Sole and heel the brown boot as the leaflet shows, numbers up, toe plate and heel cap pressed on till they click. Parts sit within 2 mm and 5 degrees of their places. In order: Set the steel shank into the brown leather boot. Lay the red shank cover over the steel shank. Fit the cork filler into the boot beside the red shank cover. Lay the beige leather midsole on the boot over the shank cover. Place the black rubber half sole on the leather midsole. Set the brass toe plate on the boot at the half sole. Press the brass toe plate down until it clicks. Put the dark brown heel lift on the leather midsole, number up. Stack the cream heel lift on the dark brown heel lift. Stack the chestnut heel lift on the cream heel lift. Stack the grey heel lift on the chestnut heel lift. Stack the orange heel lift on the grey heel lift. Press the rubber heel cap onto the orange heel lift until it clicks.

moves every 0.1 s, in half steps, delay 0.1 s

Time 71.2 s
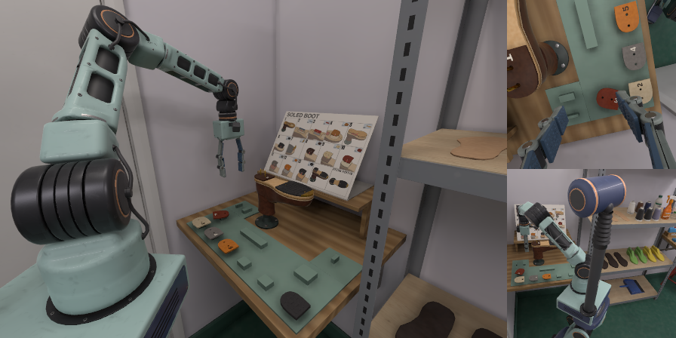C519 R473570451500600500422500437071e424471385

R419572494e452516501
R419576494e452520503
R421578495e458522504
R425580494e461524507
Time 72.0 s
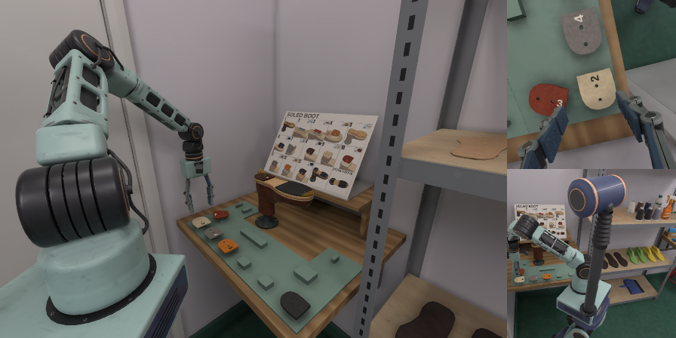C519 R441605448501600499422500437071e405482388

R489530501e496514509
R498514500
hold
hold
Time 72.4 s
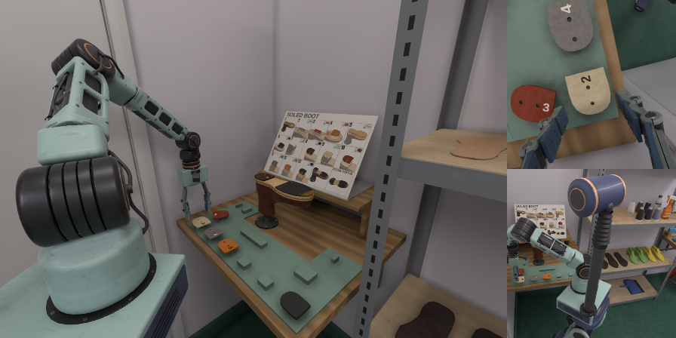C519 R439609448500600499422500437071e405484390

hold
R501504494
R504508491
R504514493
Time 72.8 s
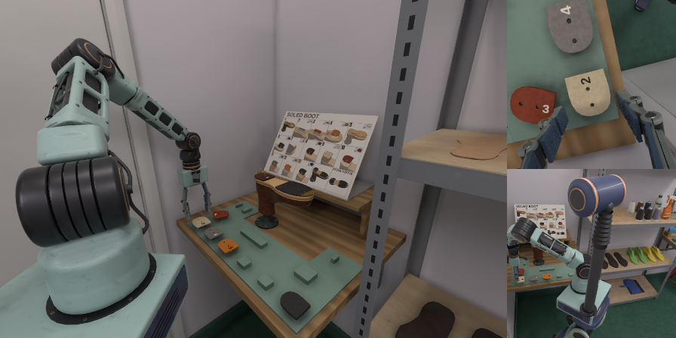C519 R440610447500600500422500437071e405484390

R503520497500502500500
R500522500
R498522500
R498516500
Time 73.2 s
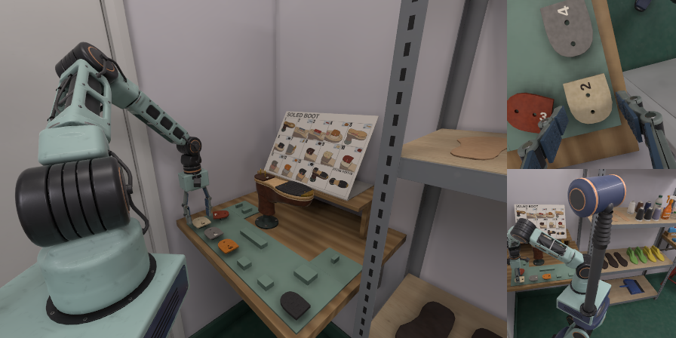C519 R440614446500600500422500438071e405486391

R500510500
hold
hold
R502500500500500500482
hold
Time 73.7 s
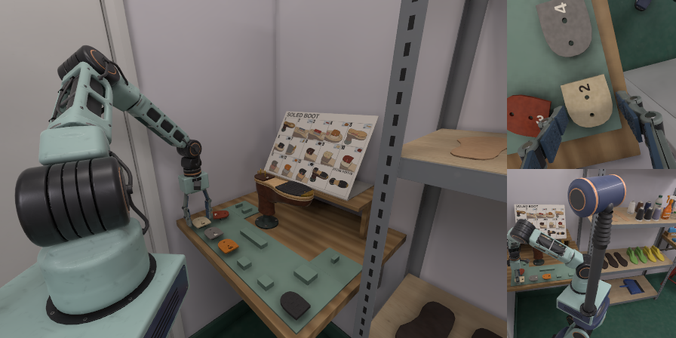C519 R440616446500600500422500438071e405487392

R500500500
hold
hold
hold
